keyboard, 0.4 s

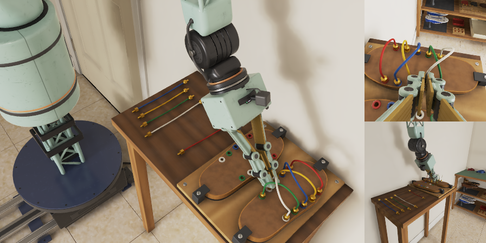R 202 685 422, 42 78 -47, -75 0 -66, 3. Base. Camera 760, 0 75 66, 100 0 0

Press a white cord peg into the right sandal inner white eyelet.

> d2 f11 s2 x3
